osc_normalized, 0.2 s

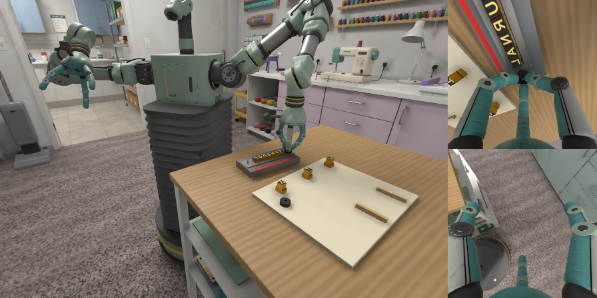R 419 -221 1025, 61 31 -73, 10 -95 -31, 142, tips 0 -82 147, 71 41 147, -71 41 147. L 200 481 834, 0 0 -100, -54 -84 0, 13, tips 0 14 145, 12 -9 145, -14 -5 146. Base. Camera 945 503 1166, -85 -31 -43, -34 94 -1

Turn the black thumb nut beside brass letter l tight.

[0.000, 0.000, 0.000, 0.000, 0.000, 0.000, -1.00, 0.000, 0.000, 0.000, 0.000, 0.000, 0.000, 0.000, 0.000, 0.000, 0.002, 0.001, 0.000, 0.008, 0.000, -0.554, 1.00, 0.000, 0.000, 0.000, 0.000, 0.000, 0.000, 0.000, 0.000, 0.000, 0.000, 0.000, 0.000]
